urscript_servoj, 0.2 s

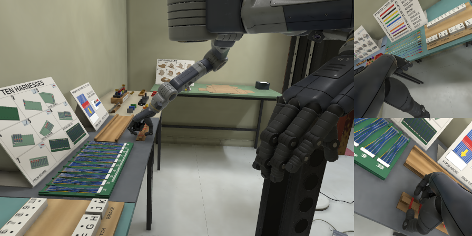R joints 107 62 -130 97 14 -33 60, 355 -424 9, 0 0 -100, 93 -37 0, 19, tips 17 23 107, 17 71 108, 6 44 74, -10 40 66, -21 39 59. L joints -5 85 90 131 -54 -113 -118, 302 380 274, 0 0 -100, -100 0 0, 96, tips 15 12 123, 21 -106 124, 4 -106 125, -13 -107 122, -28 -104 102. Torso joints 655. Base. Camera 559 603 411, -33 -90 -28, -94 33 4
servoj([1.8694, 1.0738, -2.2737, 1.6910, 0.2390, -0.5737, 1.0521]) # right
rq_move(204) # right
set_thumb([0.017, 0.023, 0.107]) # right
set_index([0.017, 0.071, 0.108]) # right
set_middle([0.006, 0.044, 0.074]) # right
set_ring([-0.010, 0.040, 0.066]) # right
set_little([-0.021, 0.039, 0.059]) # right
servoj([-0.0936, 1.4868, 1.5754, 2.2800, -0.9415, -1.9675, -2.0555]) # left
rq_move(0) # left
set_thumb([0.015, 0.012, 0.123]) # left
set_index([0.021, -0.106, 0.124]) # left
set_middle([0.004, -0.106, 0.125]) # left
set_ring([-0.013, -0.107, 0.122]) # left
set_little([-0.028, -0.104, 0.102]) # left
set_torso([0.655])
set_base([0.000, 0.000, 0.0000])

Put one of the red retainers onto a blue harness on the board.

servoj([1.8722, 1.0599, -2.2747, 1.6790, 0.2290, -0.5723, 1.0535]) # right
rq_move(203) # right
set_thumb([0.017, 0.022, 0.107]) # right
set_ring([-0.010, 0.041, 0.065]) # right
set_base([0.000, 0.000, -0.0001])
